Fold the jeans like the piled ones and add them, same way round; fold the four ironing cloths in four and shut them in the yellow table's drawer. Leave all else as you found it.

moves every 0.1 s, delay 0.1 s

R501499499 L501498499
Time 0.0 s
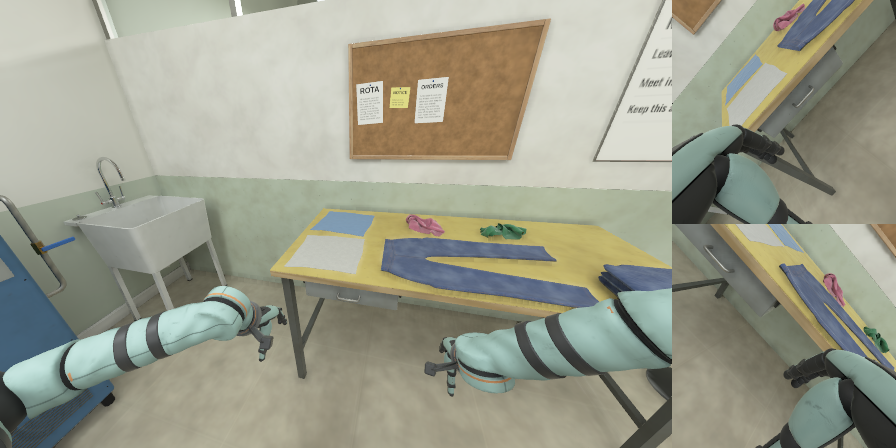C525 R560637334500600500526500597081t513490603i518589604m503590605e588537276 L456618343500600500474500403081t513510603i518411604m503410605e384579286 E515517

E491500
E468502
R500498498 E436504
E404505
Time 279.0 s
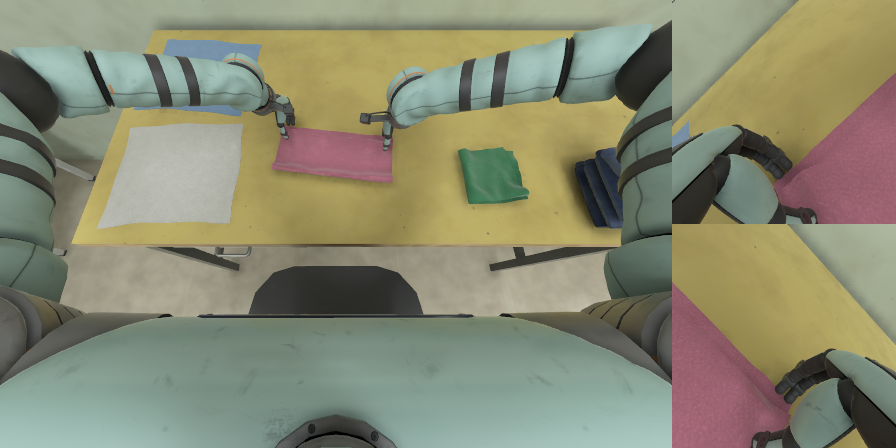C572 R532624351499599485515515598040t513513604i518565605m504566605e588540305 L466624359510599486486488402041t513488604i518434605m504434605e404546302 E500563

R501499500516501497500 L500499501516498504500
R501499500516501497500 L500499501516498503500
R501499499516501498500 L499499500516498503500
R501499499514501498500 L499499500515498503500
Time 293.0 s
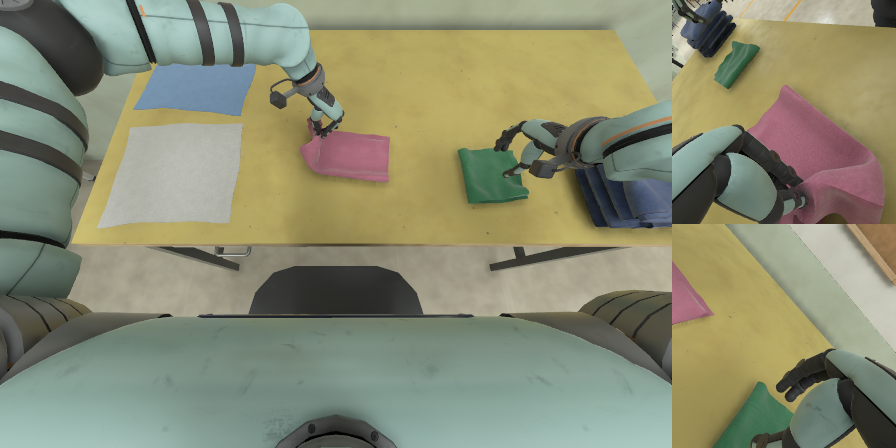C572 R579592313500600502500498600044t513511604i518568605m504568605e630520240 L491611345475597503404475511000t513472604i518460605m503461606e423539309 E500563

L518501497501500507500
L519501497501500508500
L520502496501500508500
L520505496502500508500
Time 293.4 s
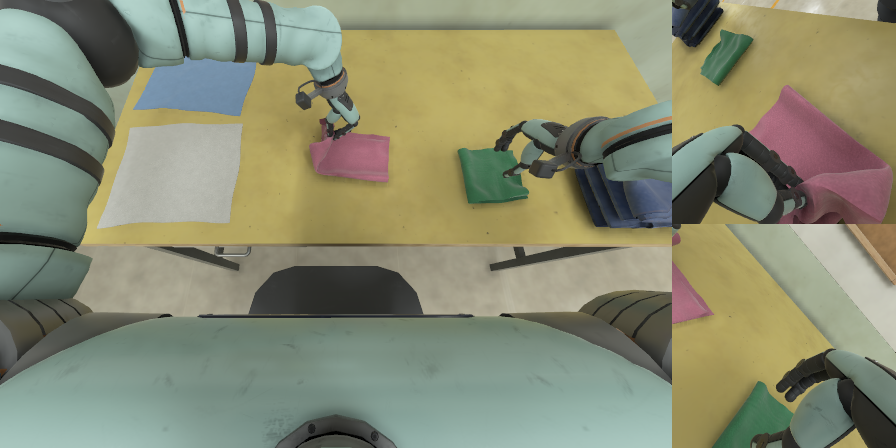C572 R579592313500600502500498600044t513511604i518568605m504568605e629520240 L499612344464593504407464510000t513472604i518460605m503461606e435537311 E500563

L519508497502500509500
L519509497501500509500
L518509496501500508500
L517509496502501507500
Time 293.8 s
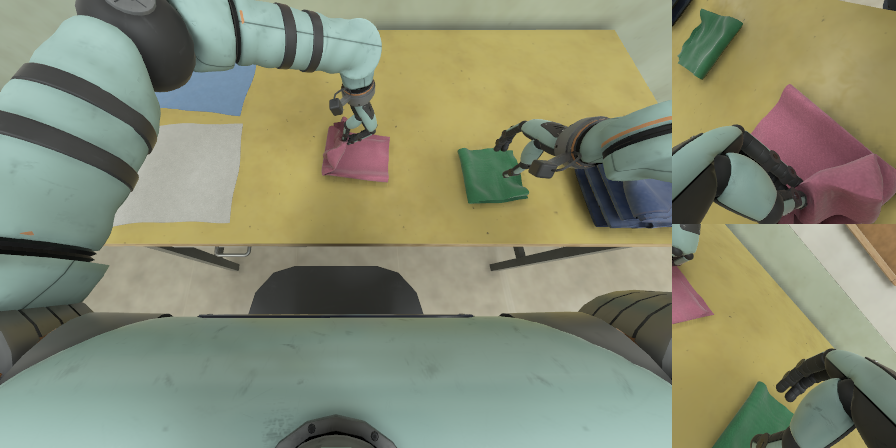C572 R579592313500600502500498600044t513511604i518568605m504568605e629520241 L507615343451587505413451510000t513472604i518460605m503461606e450539311 E500563

L515508497502500507500
L513508497501500506500
L511507497501500505500
L506503498
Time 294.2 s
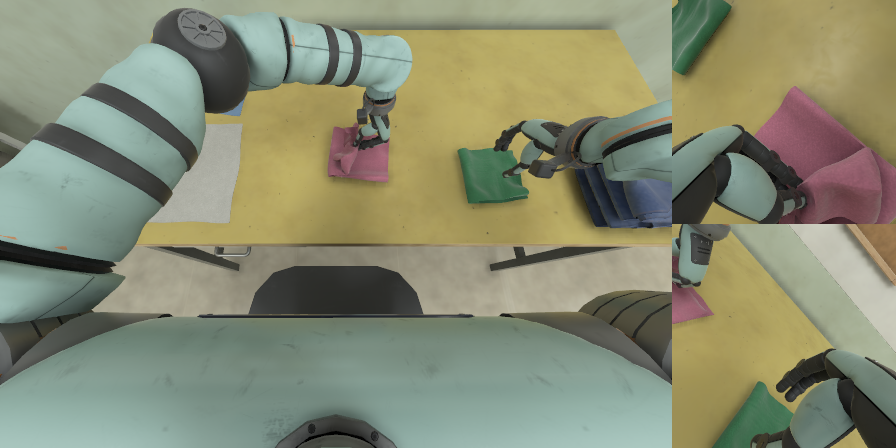C572 R579592313500600502500498600044t513511604i518568605m504568605e629520241 L514620342442581506419442509000t513472604i518461605m503461606e463544307 E500563

hold
hold
L498499499
hold
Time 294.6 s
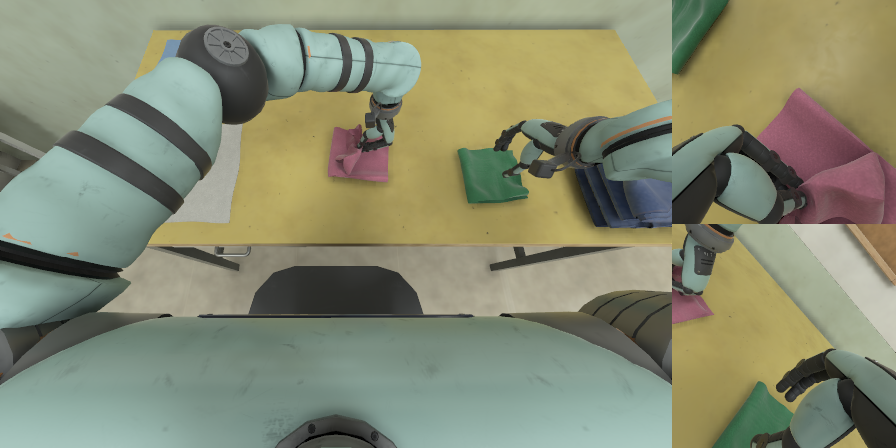C572 R579592313500600502500498600044t513511604i518568605m504568605e629520241 L516621342440580506421440509000t513472604i518461605m503461606e467546306 E500563

hold
L496498499499500495500t504467483i496522486e491496504
L493499499499500489500t502477491i498511494m501503497
L493498499499500487500t500499499i500490501m500483502
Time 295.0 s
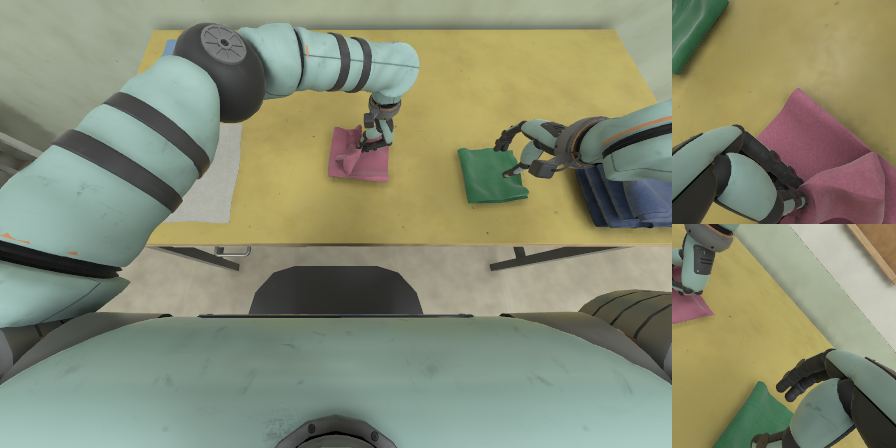C572 R579592313500600502500498600044t513511604i518568605m504568605e629520241 L515621342443582506419442509000t513472604i518461605m503461606e465545307 E500563

L493498499499500487500t500517501i501473502m500473500
L494499499498500487500t500522501i500475500m501477499
L495499499498500487500i500479499
L495500499498500487500t500509500m500493499
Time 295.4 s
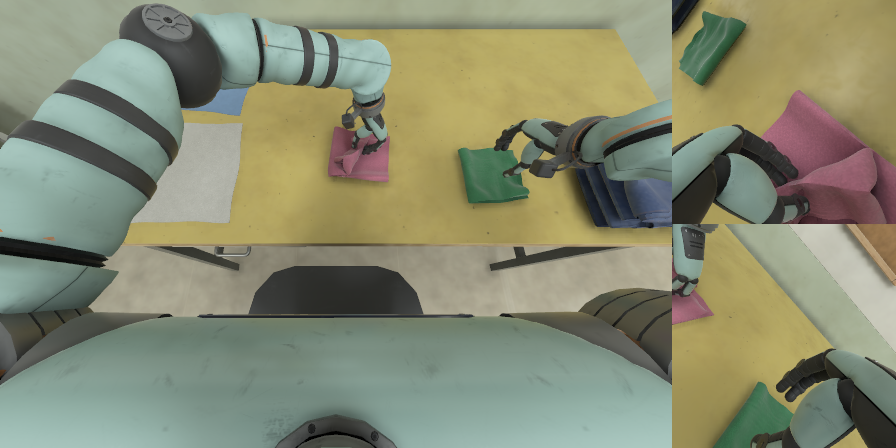C572 R579592313500600502500498600044t513511604i518568605m504568605e629520240 L514621342460592505409460510029t513481605i518440607m503439606e452544310 E500563

L495500499499500487500t500502500i500497500
L496499499499500487500
L496500499498500488500m500499500
L495501499498500488500
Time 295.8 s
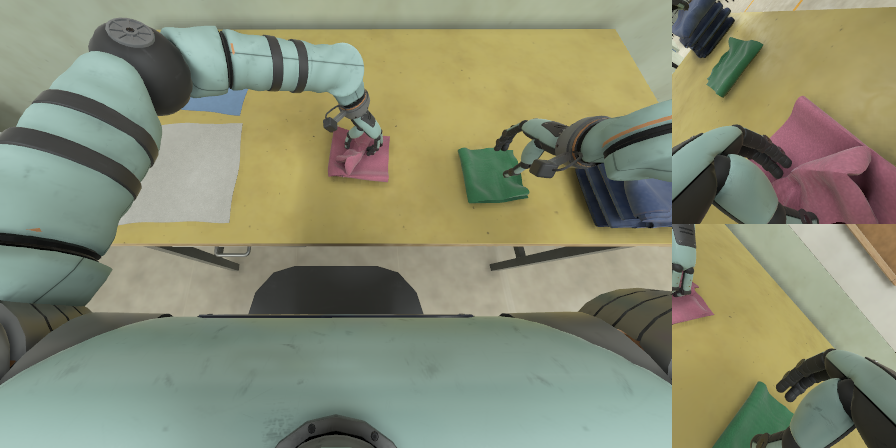C572 R579592313500600502500498600044t513511604i518568605m504568605e629521240 L513622342479598503403479511046t513490605i518432605m503432605e441548311 E500563

L495500499499500487500
L496500499499500487500
L496501499498500487500e484517495
L496501498498500487500e485518494
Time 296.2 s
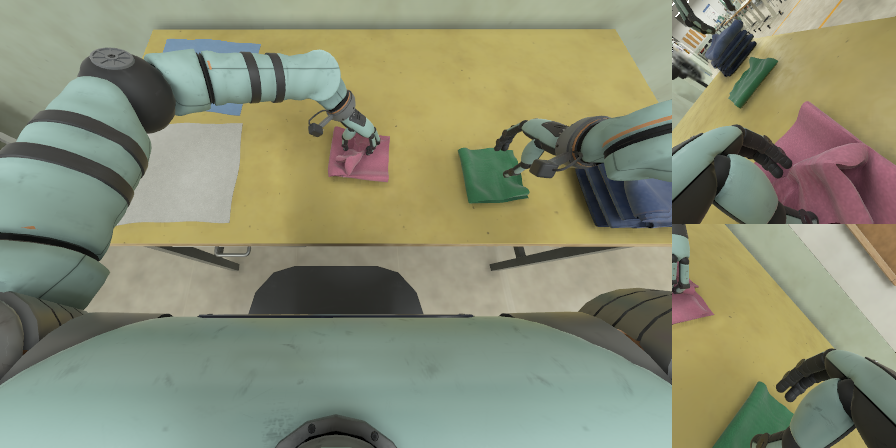C572 R579592313500600502500498600044t513511604i518568605m504568605e629521240 L512623342498600501401498511045t513490605i518432606m503432605e432555309 E500563

L495500499499500487500
L494501499499500487500
L494501500498500488500
L496501499499500493500
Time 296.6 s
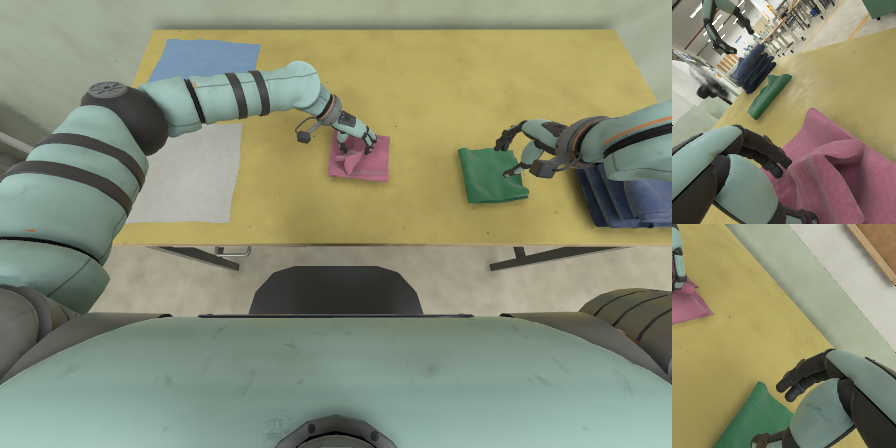C572 R579592313500600502500498600044t513511604i518568605m504568605e629521240 L511624342518598498402518511045t513490605i518432606m503432605e424564306 E500563

L498500499
hold
hold
L503497495500500499500
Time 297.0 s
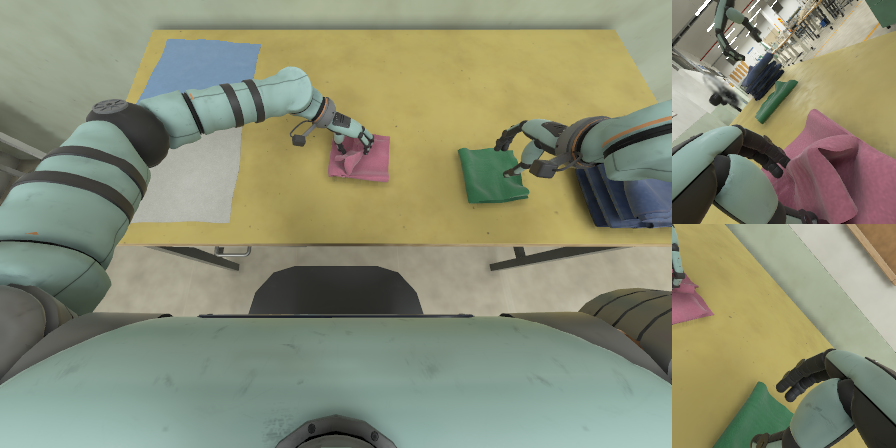C572 R579592313500600502500498600044t513511604i518568605m504568605e630521240 L510624342524597498403524511045t513490605i518432606m503432605e423567305 E500563

L507496492
L510497492500499500500
L512497492
L513497492
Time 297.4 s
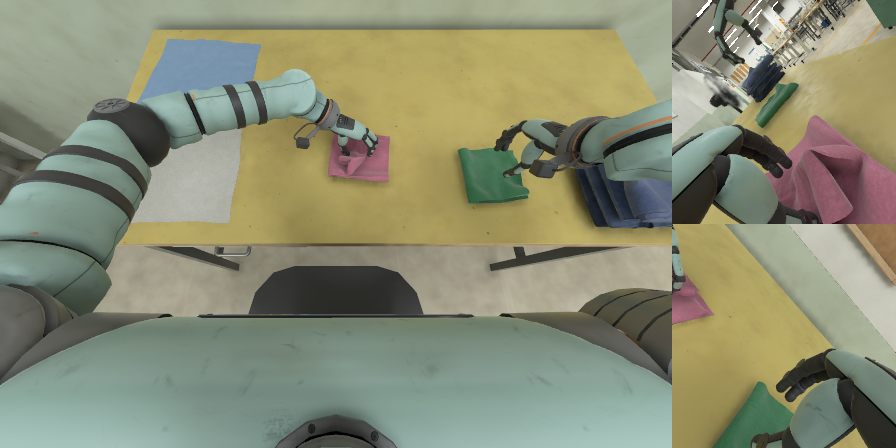C572 R579592313500600502500498600044t513511604i518568605m504568605e630521240 L513624340524597498403524510045t513490605i518432606m503432605e424567305 E500563

L514498493
L515498494
L516498494
L517499494
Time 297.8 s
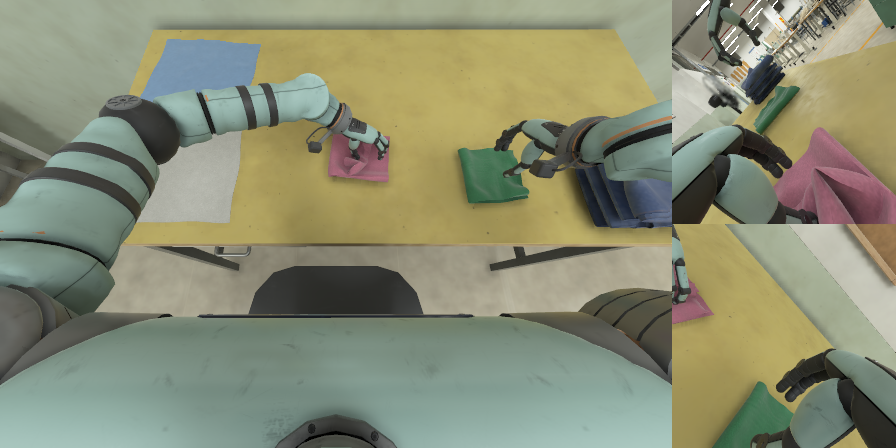C572 R579592313500600502500498600044t513511604i518568605m504568605e629521240 L520623337524597497403524510045t513490605i518432606m503432605e428567306 E500563

L518499495e516499502
L518498495e517498502
L517498495e517500501
L518498495e518501500
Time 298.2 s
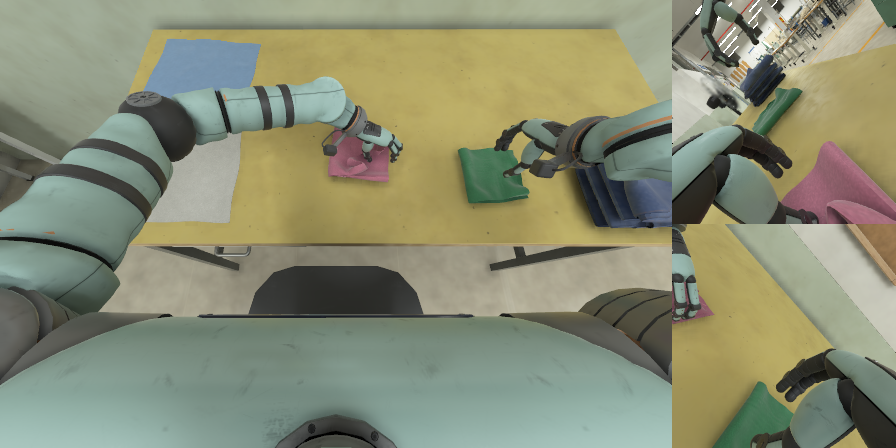C572 R579592313500600502500498600044t513511604i518568605m504568605e629521240 L528623335524597497403524510045t513490605i518432606m503432605e434566307 E500563

L518498496e519501500
L518498496e518501499
L517498496e518501499
L515496497e516500499
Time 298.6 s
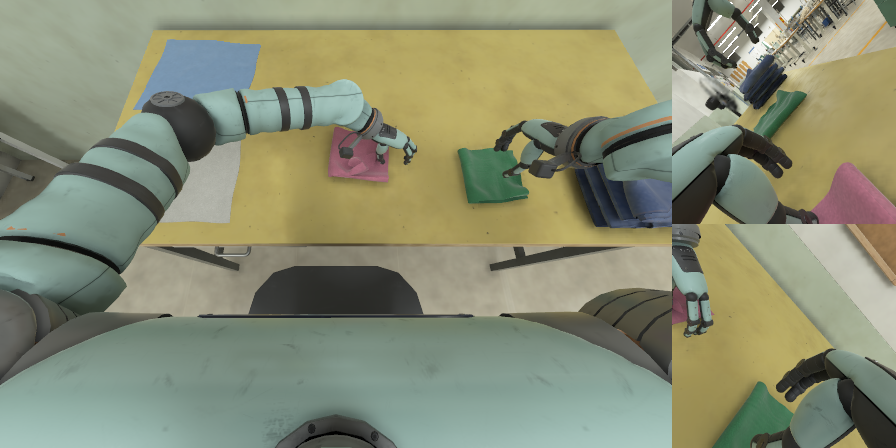C572 R579592313500600502500498600044t513511604i518568605m504568605e629521241 L537623334524597497403524510045t513490605i518432606m503432605e442566307 E500563

L513493498e514498499
L508488499e508494501
L503484499e503491503
L500483500e500491503
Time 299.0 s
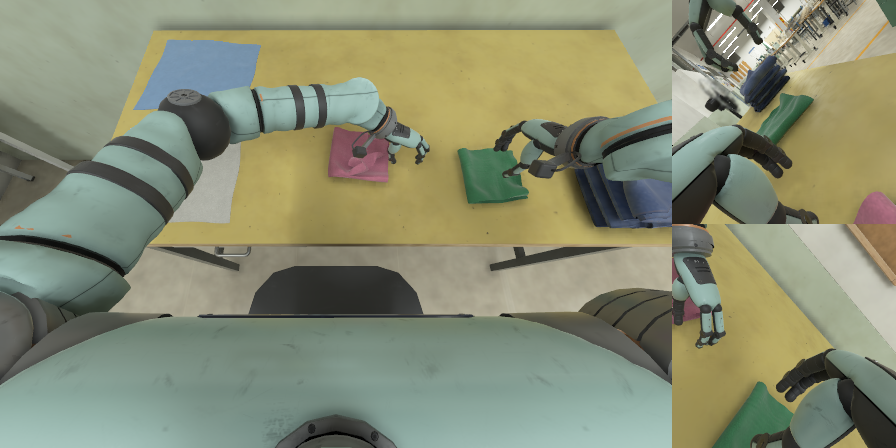C572 R579592313500600502500498600044t513511604i518568605m504568605e629521241 L543621333524597498403524510045t513490605i518432606m503432605e447565307 E500563

L500483500e500491502
L500485500e500492502
L499487499e500494502
L499492499e500497501
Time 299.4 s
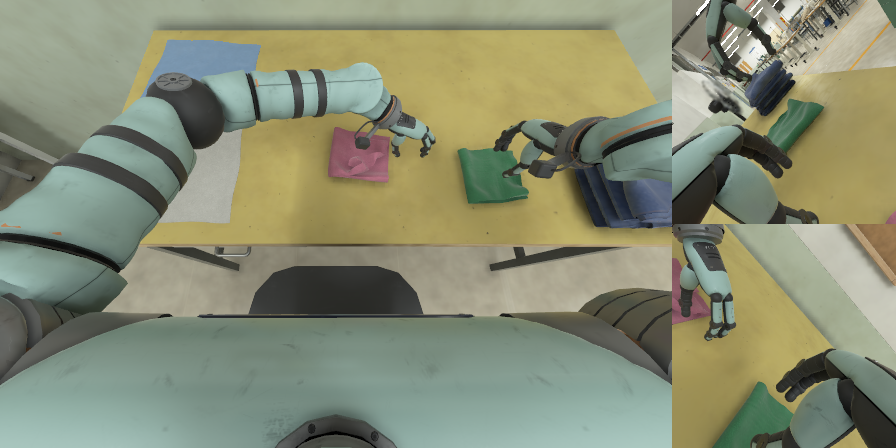C572 R579592313500600502500498600044t513511604i518568605m504568605e629521241 L543614334524597498403524510045t513490605i518432606m503432605e447560309 E500563

hold
L499498499
hold
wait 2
Le501508498
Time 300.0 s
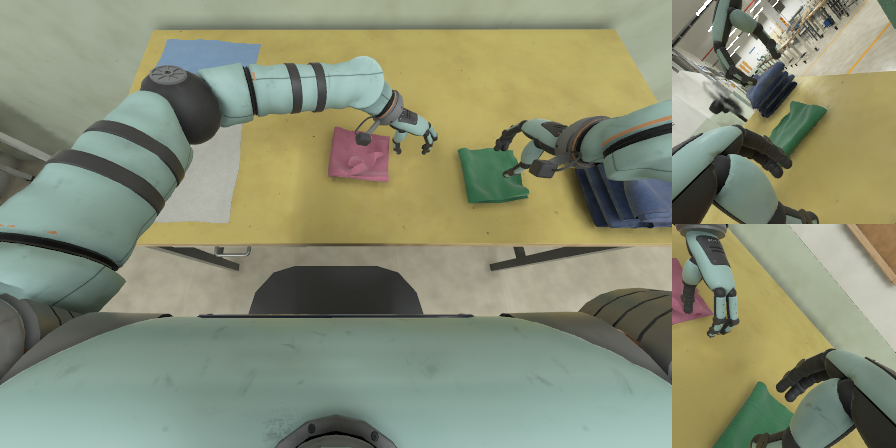C572 R579592313500600502500498600044t513511604i518568605m504568605e629521240 L543613334524597498403524510045t513490605i518432606m503432605e446559309 E500563

Le500519495
L499498499500500499500e500527492
Le502529489
Le506529488
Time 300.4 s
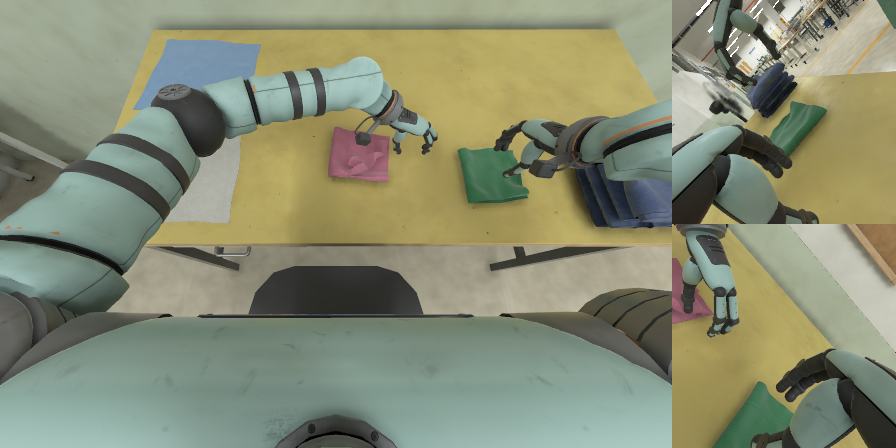C572 R579592313500600502500498600044t513511604i518568605m504568605e629521240 L543612334524597497404525510045t513490605i518432606m503432605e446565307 E500563

L497498499500498501500e504524489
L494497498500494502500t500492499i500505499m500503499e495512496
L491495498500491502500t500499500i500501500m500501500e487500502
L488495498500490502500t500494500i500504500m500502500
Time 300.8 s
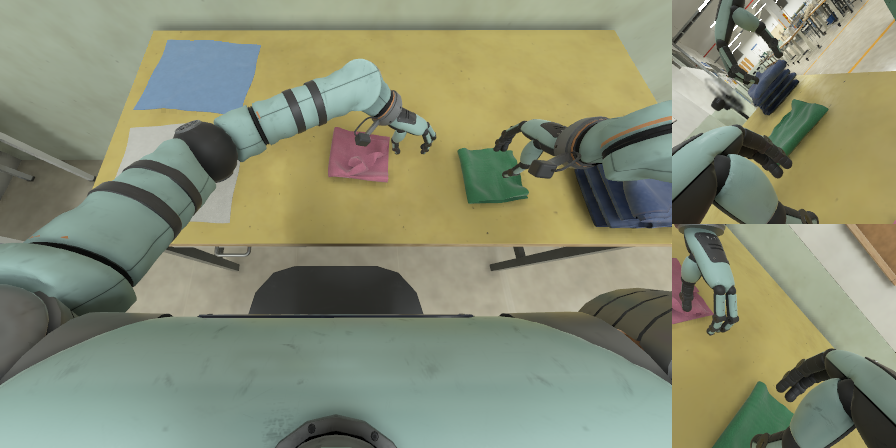C572 R579592313500600502500498600044t513511604i518568605m504568605e629521241 L542612334523597498403523506044t513489605i518433605m503432605e445575303 E500563

L487495497500489503500t500501500i500499500
L487495497500488503500
L488495497499487503500i500499500
L487495497499486503500
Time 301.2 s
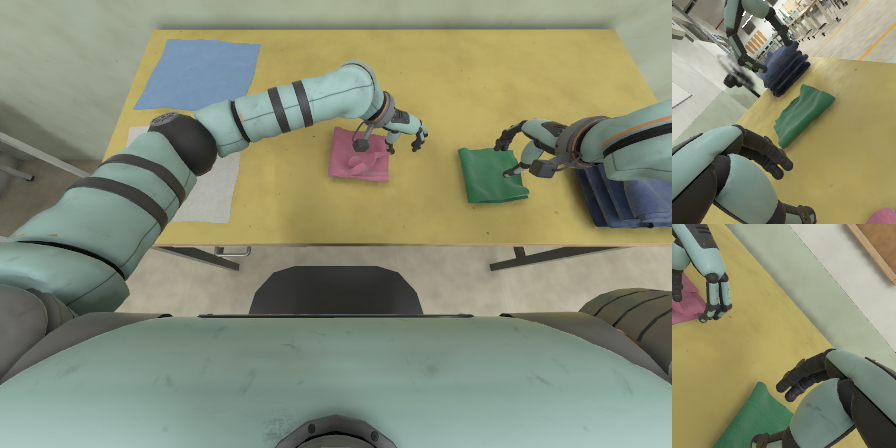C572 R579592313500600502500498600044t513511604i518568605m504568605e629521240 L537611333519598502402519489039t513486605i518435605m503434605e438572305 E500563

L486495498499486504500
L486496498499486504500
L486496497499485503500
L486497497499484503500
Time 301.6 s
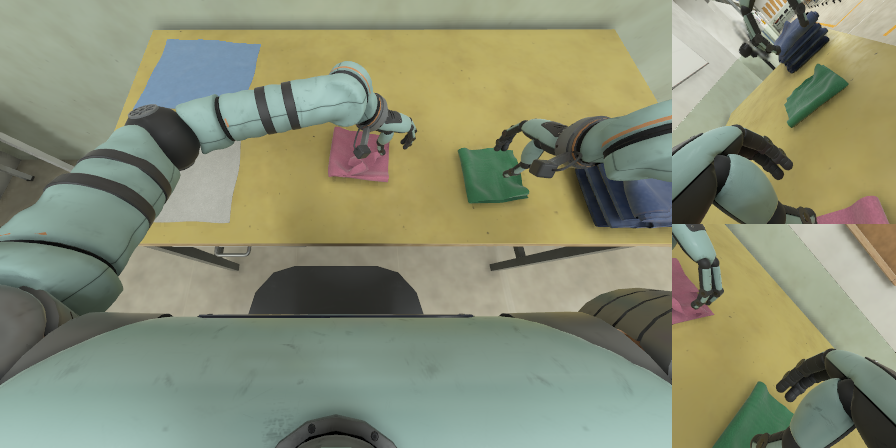C572 R579592313500600502500498600044t513511604i518568605m504568605e629521240 L531609333513599504406514468040t513487605i518434605m503434605e432570305 E500563

L486498497499484503500
L486498498499484502500
L486498498499484502500
L487498498499484502500
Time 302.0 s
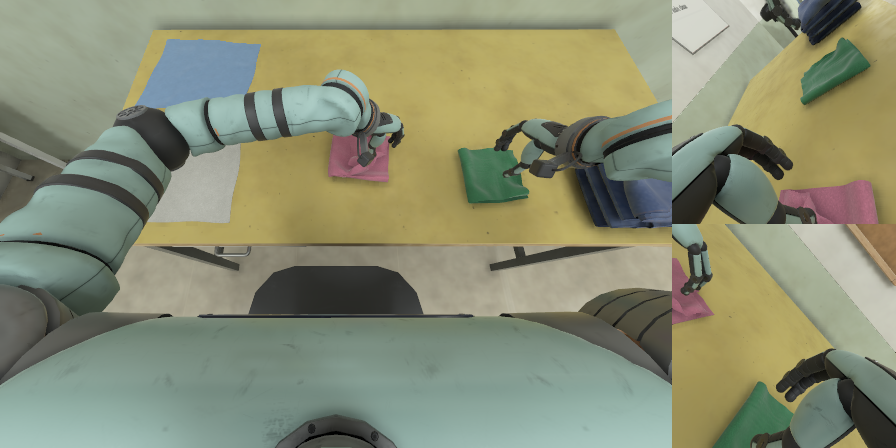C572 R579592313500600502500498600044t513511604i518568605m504568605e629521240 L525609332508600505417510446040t513487605i518434605m503434605e429570305 E500563

L487499498499484502500
L487499497499484502500
L487500497499484501500
L488500498499484501500
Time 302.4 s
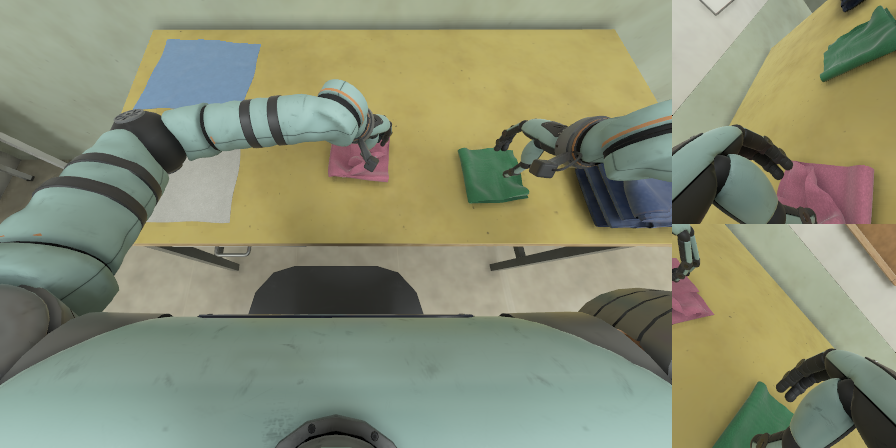C572 R579592313500600502500498600044t513511604i518568605m504568605e629521240 L519609331504600505432506427040t513487605i518434605m503434605e427571304 E500563

L488500498499484501500
L489501498498485501500
L489501498498486501500
L490501498499487501500
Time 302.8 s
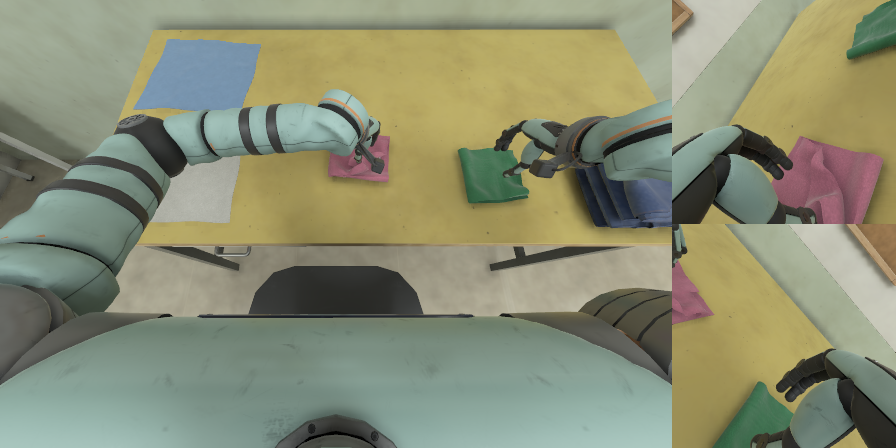C572 R579592313500600502500498600044t513511604i518568605m504568605e629521240 L514610331502600504452504412040t513487605i518434605m503434605e427573304 E500563

L491501498499487501500
L491501498499487501500
L492502498499488500500
L493502499499490500500
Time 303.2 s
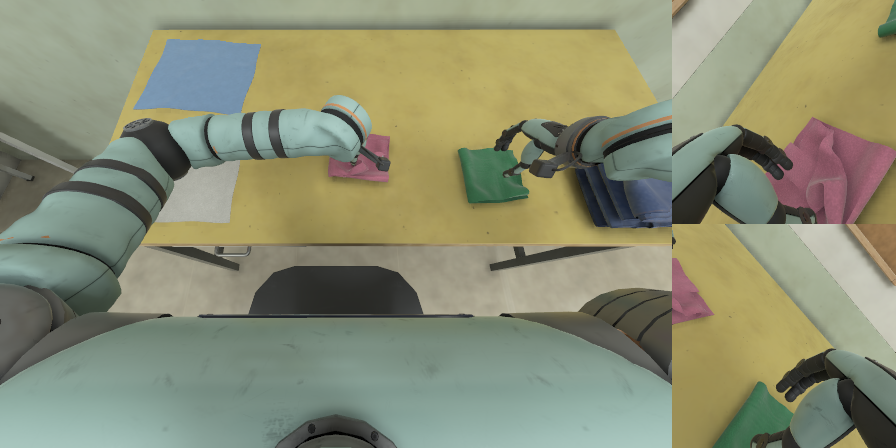C572 R579592313500600502500498600044t513511604i518568605m504568605e629521241 L510611330500600502471502404040t513487605i518434605m503434605e428574303 E500563

L494501499499492500500
L496500499
L498499499500499500500
hold
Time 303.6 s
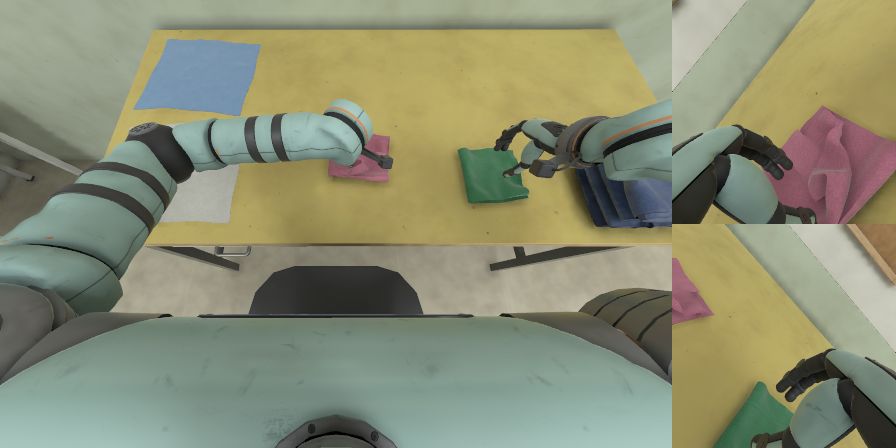C572 R579592313500600502500498600044t513511604i518568605m504568605e629521241 L508612330500600500482500402040t513487605i518434605m503434605e429575303 E500563

hold
L499498500504502499500t500504500i500496500m500496500
L500498501507505498500t500505500i500495500m500495500
L500499502509507497500
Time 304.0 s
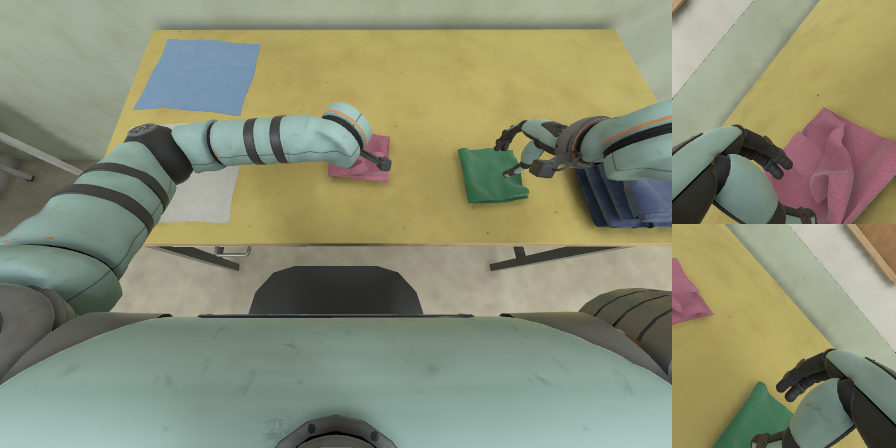C572 R579592313500600502500498600044t513511604i518568605m504568605e629521240 L508612331501600504480504402043t513488605i518433605m503433605e428576302 E500563

L500499503511508496500
L500500504512508496500e488499497
L501501504512508496500
L502501506512508496500
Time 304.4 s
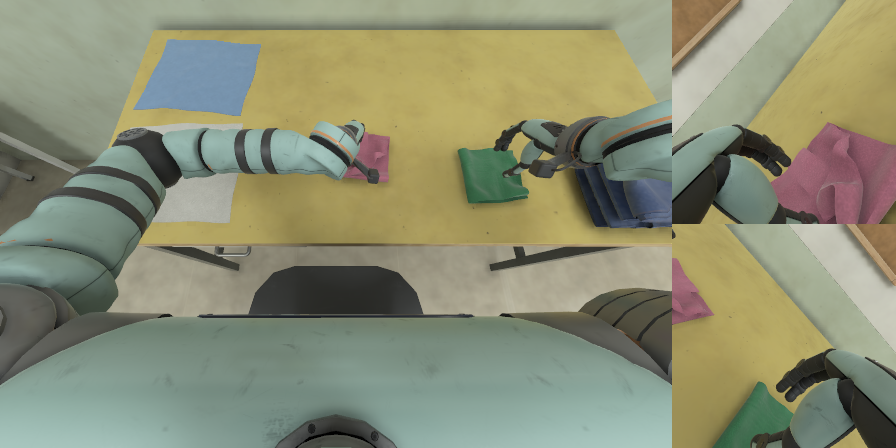C572 R579592313500600502500498600044t513511604i518568605m504568605e629521241 L509612333508598520469522407049t512492605i518430605m503430605e424577301 E500563

L502502507512508496500
L504505508509506497500
L506509508505504498500
L506512506
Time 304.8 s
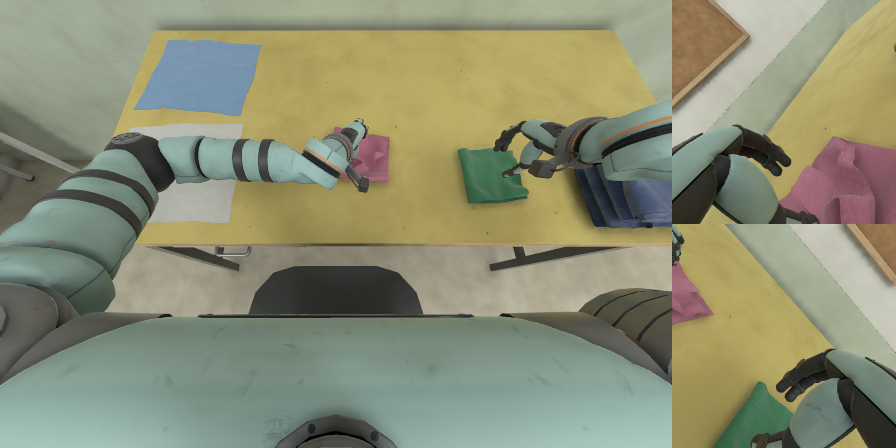C572 R579592313500600502500498600044t513511604i518568605m504568605e630521241 L511615338515593534462537415050t512492605i518430605m503430605e420577300 E500563

L504513504
L503512503
L502510502
L501505500
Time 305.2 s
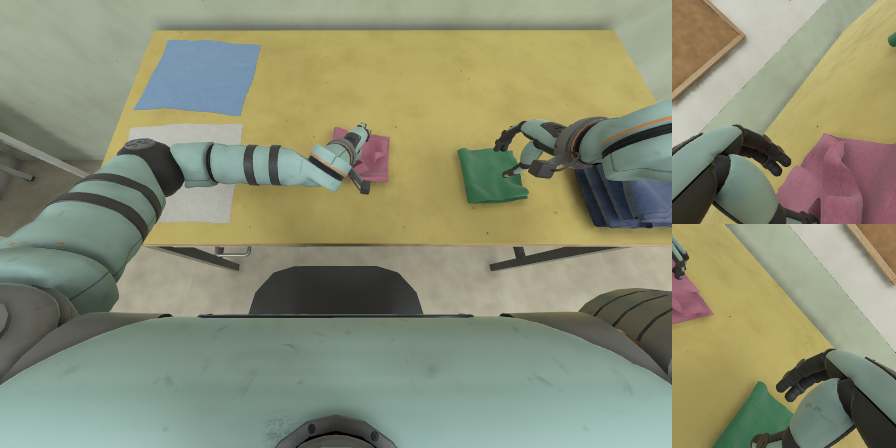C572 R579592313500600502500498600044t513511604i518568605m504568605e629521241 L513621340516593534461538416050t512492605i518430605m503430605e422580299 E500563

hold
hold
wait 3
L499497499
Le501496503
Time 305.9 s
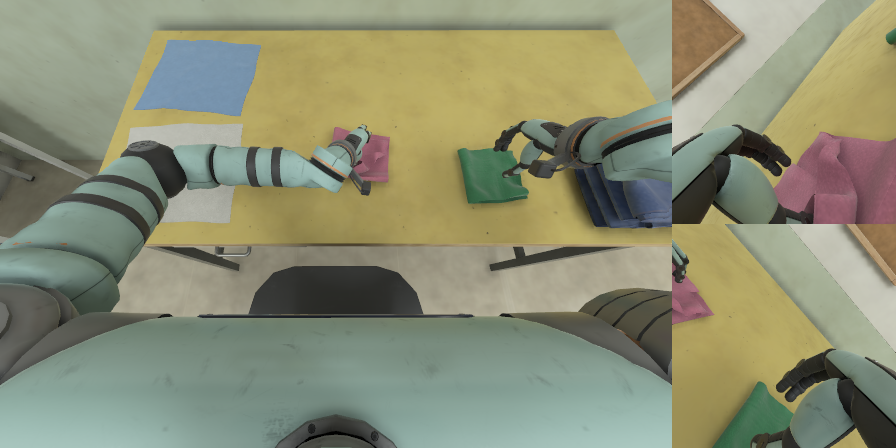C572 R579592313500600502500498600044t513511604i518568605m504568605e629521241 L514622340516593534461538416050t512492605i518430605m503430605e423581299 E500563

hold
hold
hold
L504499498
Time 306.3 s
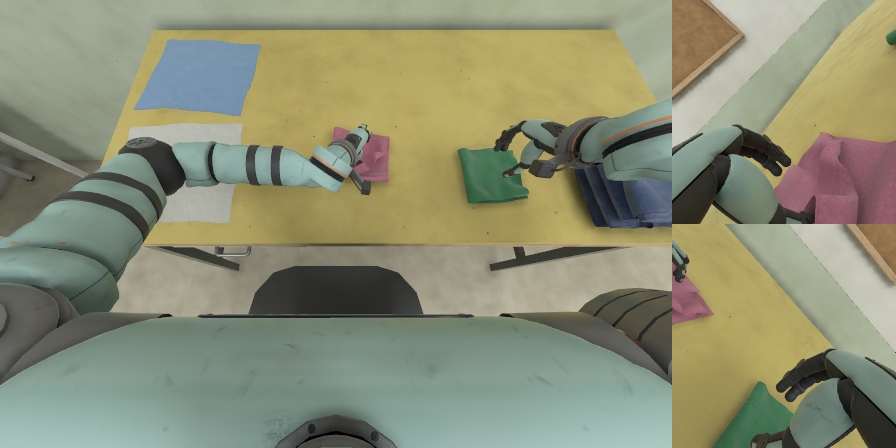C572 R579592313500600502500498600044t513511604i518568605m504568605e629521241 L514621340516593534461538416050t512492605i518430605m503430605e423580299 E500563

L508500497
L511500496
L512500496
L512499495
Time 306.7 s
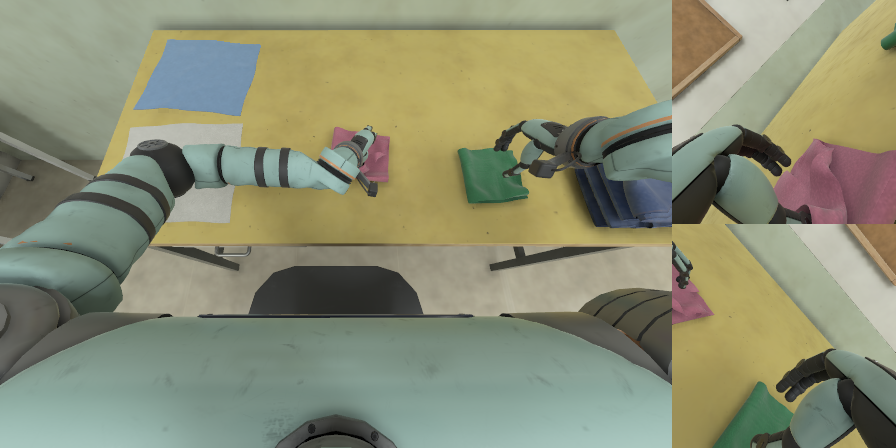C572 R579592313500600502500498600044t513511604i518568605m504568605e629521241 L518622339516593534461538416050t512492605i518430605m503430605e426581299 E500563

L512499494
L513499494
L514498493e515501501
L515498493e515500501
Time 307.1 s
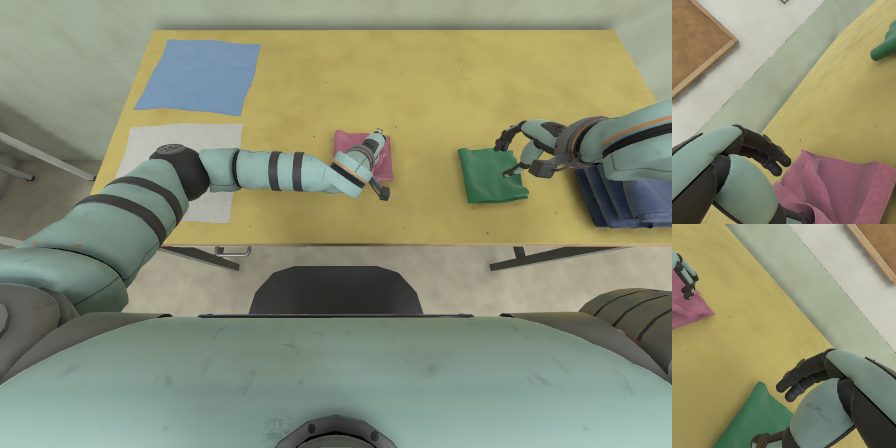C572 R579592313500600502500498600044t513511604i518568605m504568605e629521241 L524622337516593534461538416050t512492605i518430605m503430605e432583299 E500563

L515499493e516502499
L515499492e515503498
L514498492
L514498492
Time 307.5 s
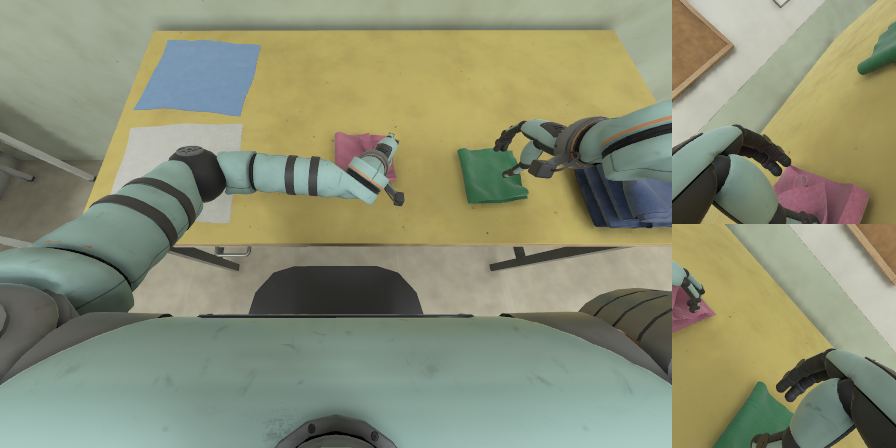C572 R579592313500600502500498600044t513511604i518568605m504568605e629521241 L531623334516593534461538416050t512492605i518430605m503430605e439584299 E500563

L514498492
L510495494
L506491497
L503488500
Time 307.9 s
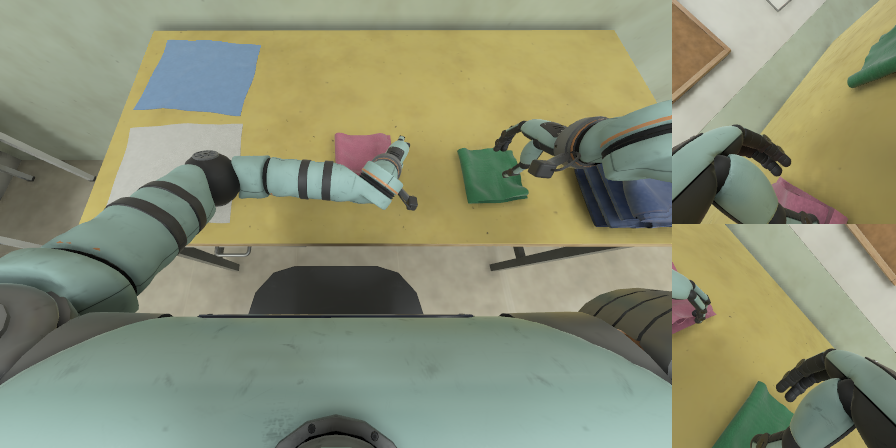C572 R579592313500600502500498600044t513511604i518568605m504568605e629521241 L536621332516593534461538416050t512492605i518430605m503430605e444585298 E500563

L499486503
L497485504e499491506
L497486504
L497487504
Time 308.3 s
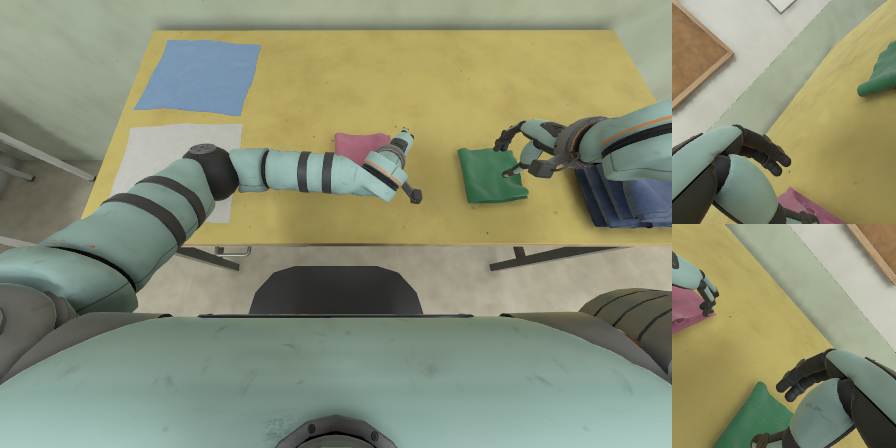C572 R579592313500600502500498600044t513511604i518568605m504568605e629521241 L536616333516593534461538416050t512492605i518430605m503430605e445583299 E500563

L497489503
L498493501
hold
L499498499
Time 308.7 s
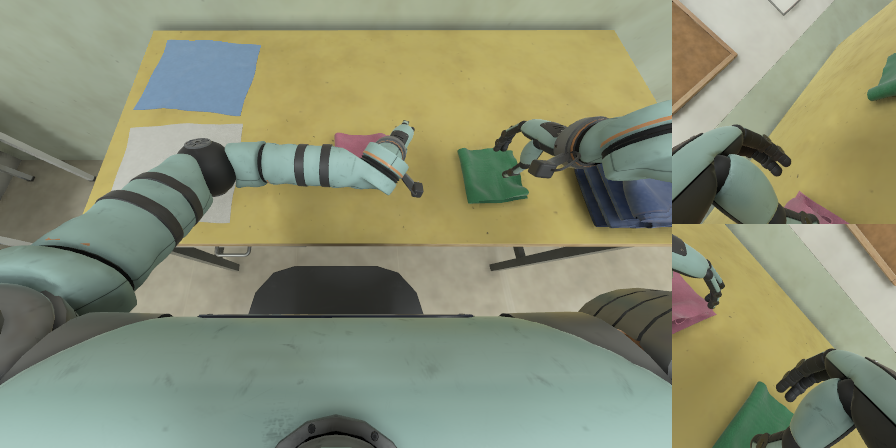C572 R579592313500600502500498600044t513511604i518568605m504568605e629521241 L536613334516593534461538416050t512492605i518430605m503430605e444581300 E500563

hold
R498499500 L498498499t500498500i500502500m500502500
R495501502 L493496497499499500500t500493500i500503500
R493502502 L487494495498498501500t500498500i500502500
R491503503e496494515 L485493494498497501500t500493500i500504500m500502500
R488504504 L481493492497496501500t500502500i499500500m500501500e489502500
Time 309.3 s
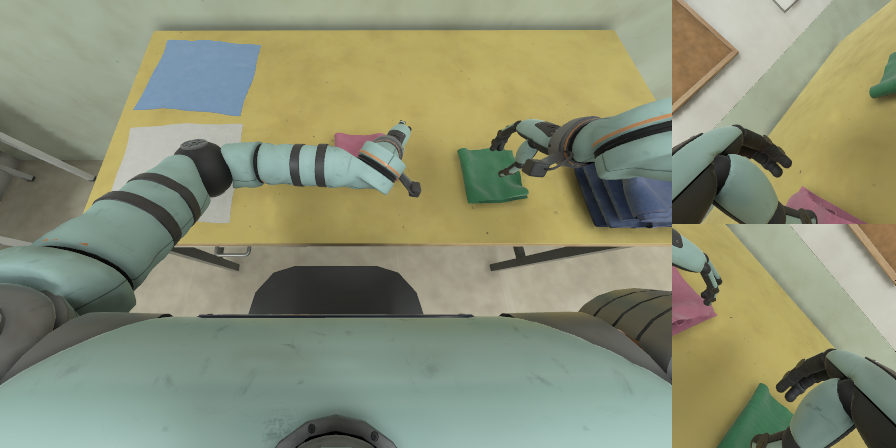C572 R578593314500600502500498600044t513511604i518568605m504568605e629520244 L533612333515593533462536415044t513488605i518432605m503431605e442582300 E500563

R484506505 L473491490496495502500t500502500i499500500
R480510505e491495535 L468490488495494502500i500499500
R477511505e490500537 L464492486494494503500
R475511503e487501538 L461492486494493503500
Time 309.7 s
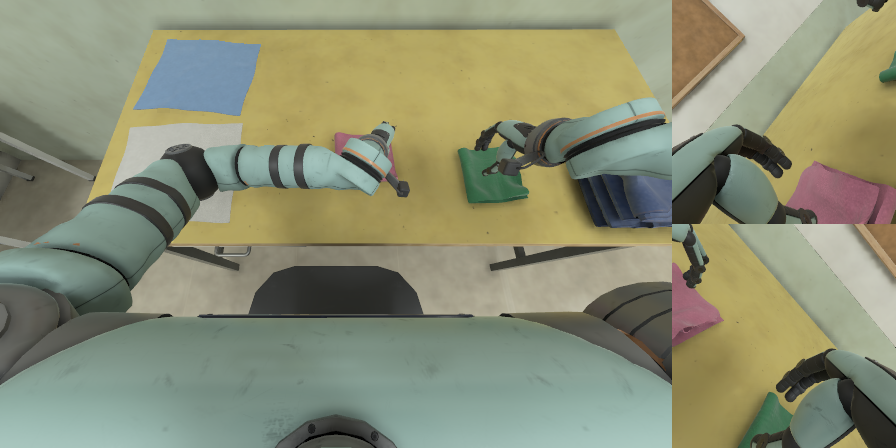C572 R571597317500600502500498600044t513511604i518568605m504568605e626517256 L522608329511595528468530410044t512489605i517432605m503432605e435584299 E500563

R473512502e484501540 L458494485494492502500
R472513501e482502540 L457496485494492502500
R471512500 L457497485493492502500
R471512497 L457500484493492502500
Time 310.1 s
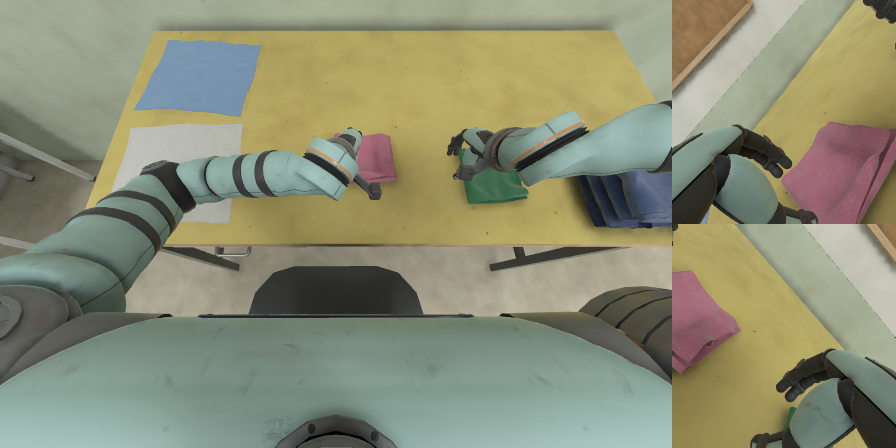C572 R560603318500600502500498600044t513511604i518568605m504568605e618518274 L504606323505598520477521405045t512489605i518432605m503432605e424589294 E500563

R471512495 L457503485494492501500e470507483
R472512492 L458506485495493501500e468504483
R472511490 L459509486495493502500e468503481
R473510488 L462511487495493501500e469501480
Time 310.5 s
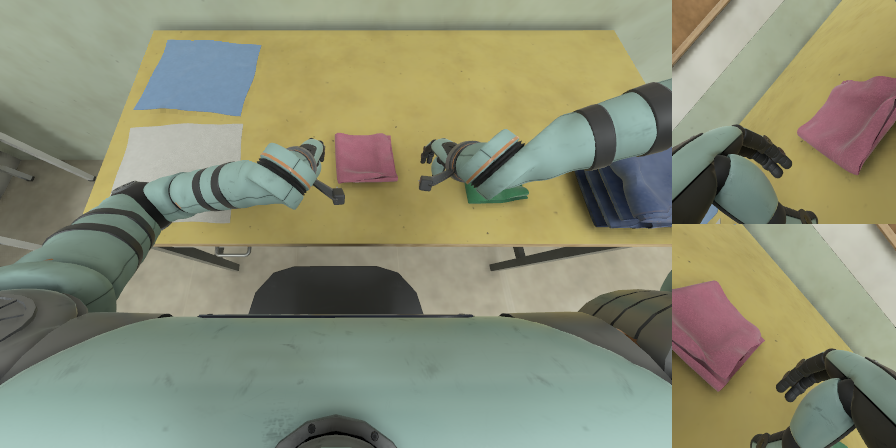C572 R548609316500600502500498600044t513511604i518568605m504568605e608522289 L486608316502599512487512402045t512490605i518432605m503432605e411592285 E500563

R475509487 L465511488495494501500e470498479
R478509486 L468512489496494501500e472496480
R480507486 L472512490496495501500e475495481
R484505489 L479509493497496501500e481495485
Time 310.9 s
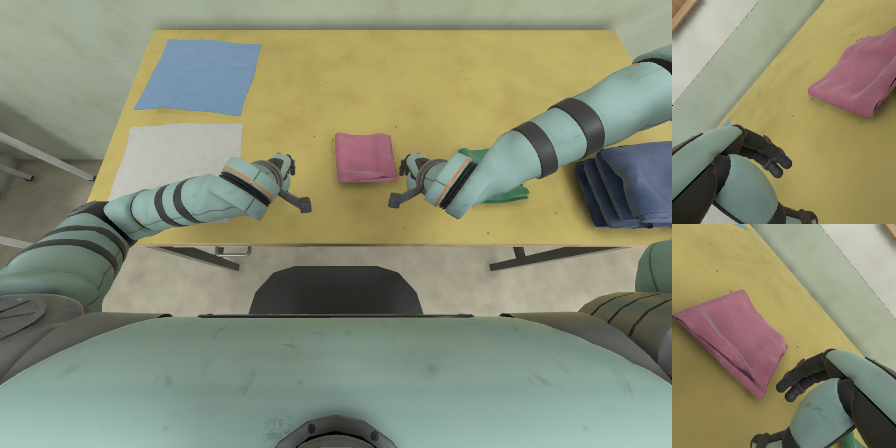C572 R537614311500600502500498600044t513511604i518568605m504568605e597529300 L470613310501600505497505400045t512490605i518432605m503432605e398591276 E500563

L490503497e491497493
R499500498 L498500498
hold
hold
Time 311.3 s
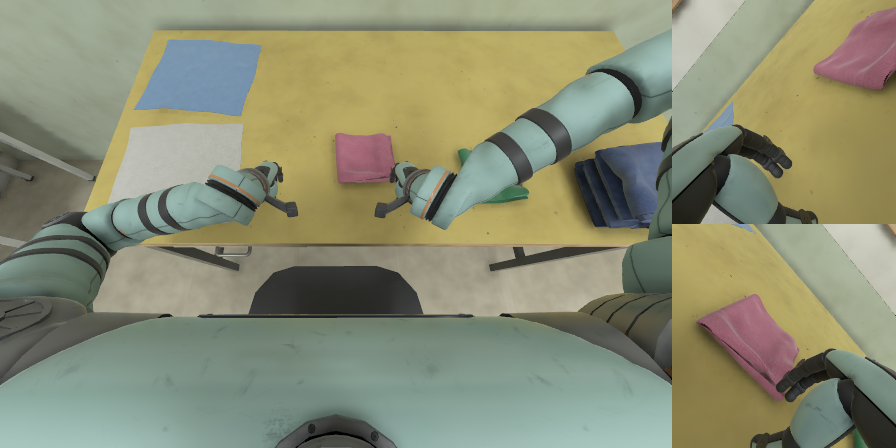C572 R533616309500600502500498600044t513511604i518568605m504568605e592532303 L464616309500600502500502400045t512490605i518432605m503432605e393590272 E500563

hold
hold
R500499500
L501499499
hold
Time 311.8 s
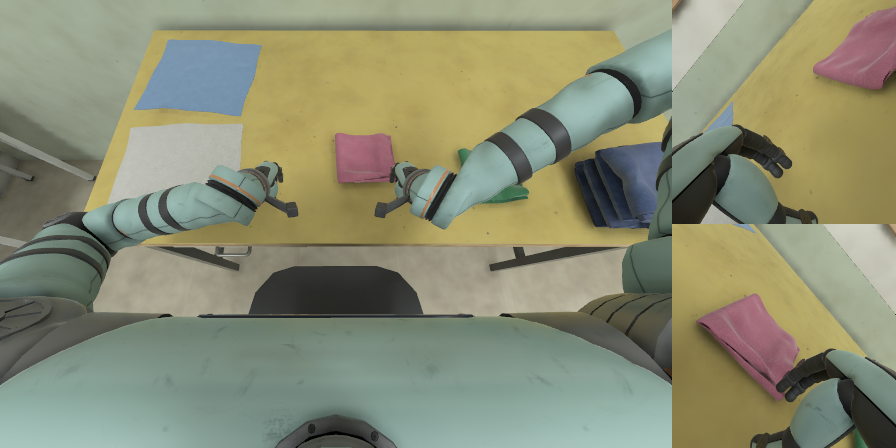C572 R533616309500600502500498600044t513511604i518568605m504568605e592532303 L464616309500600502500502400045t512490605i518432605m503432605e393590272 E500563

hold
hold
B500502500
B500508500
B499517500
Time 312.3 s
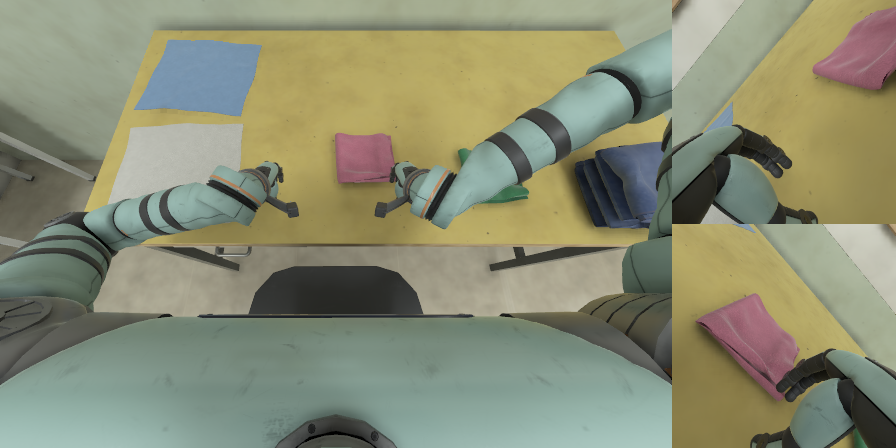C572 R533616309500600502500498600044t513511604i518568605m504568605e591532303 L464616309500600502500502400045t512490605i518432605m503432605e393591272 E500563

B498526500
B498535500
B498543500
B497550500
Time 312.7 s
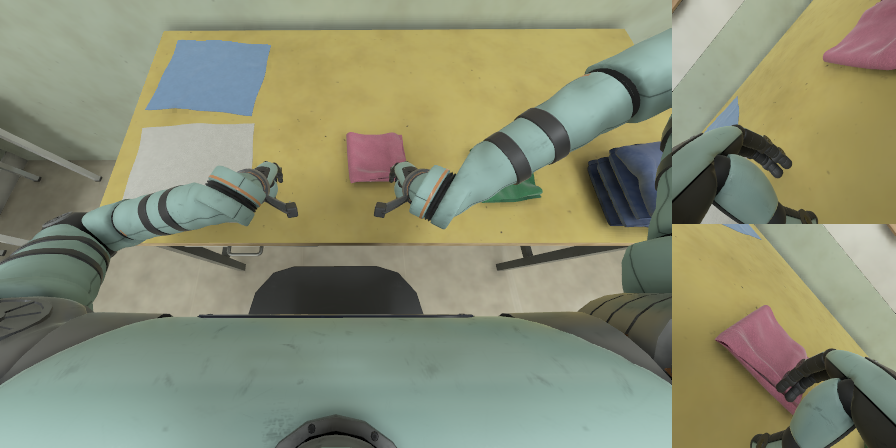C572 R532616309500600502500498600044t513511604i518568605m504568605e590531303 L464616309499600502500502400045t512490605i518432605m503432605e391590272 E500563

B497556500
L500498499 B497560500
B496564500
B496566500
